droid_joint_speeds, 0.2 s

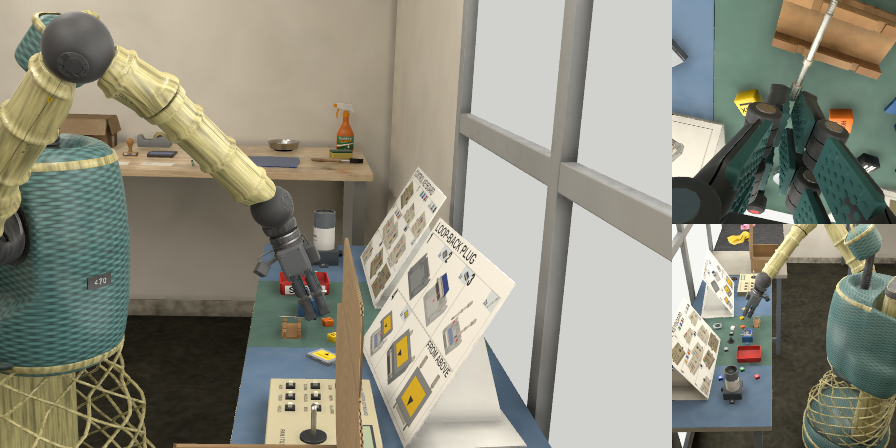R joints 139 0 50 113 -71 -32 58, 623 213 59, 33 24 -91, -62 78 -1, 6. Torso joints 447. Camera 1552 -1025 606, -57 79 -23, 81 59 3

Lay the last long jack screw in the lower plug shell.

[0.02, -0.03, 0.23, -0.08, 0.13, -0.19, 0.00, 1.00, 0.005]
